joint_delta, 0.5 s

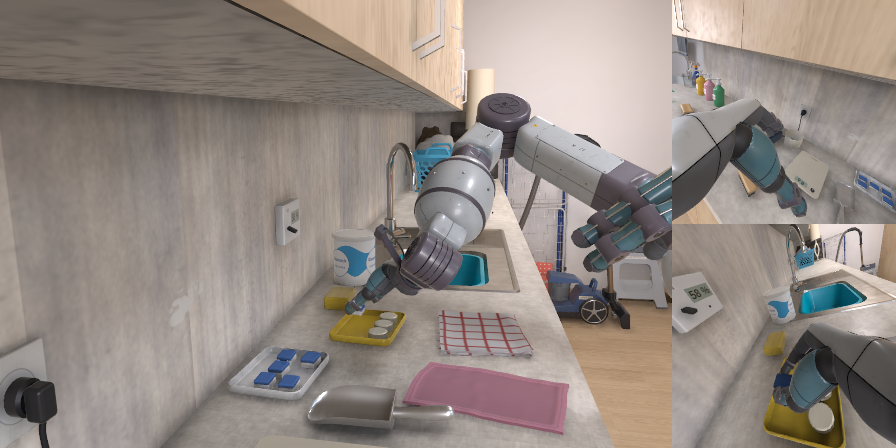R joints 28 118 -14 126 -120 98 19, 518 -690 962, 47 -58 -67, -78 -62 0, 12, tips 22 34 153, 23 80 154, 9 55 83. L joints 111 33 -40 131 -126 90 -82, 638 -34 1222, 24 -70 -67, -97 -14 -20, 119, tips 21 13 152, 30 -130 154, 6 -130 154. Torso joints 307. Camera 1153 270 1345, -51 -84 -18, -85 53 -2

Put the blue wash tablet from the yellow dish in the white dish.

R479530509542371415489488t501506499i501494499m500500498 L499501501500500499499500
